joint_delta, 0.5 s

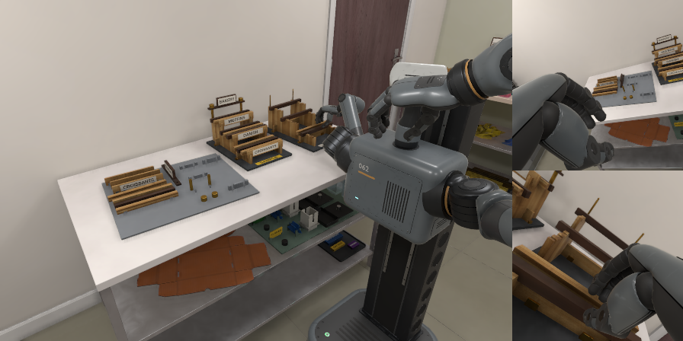R joints -47 16 123 85 68 -73 -30, -352 -701 93, 9 -41 -91, 7 -91 41, 18, tips 16 30 123, 25 64 125, 6 64 124, -14 64 121. L joints 81 76 -5 104 142 -94 19, 343 138 497, -20 -34 -92, -38 89 -25, 29, tips 17 -24 123, 26 -70 125, 6 -70 124, -15 -70 121. Torso joints 509. Base. Camera 878 453 728, -50 -72 -48, -81 59 -3

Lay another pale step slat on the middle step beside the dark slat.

R509514441624427472625499t500500500i500500500m500500500r500500500 L500500500500500500500499t500500500i500501500r500500500
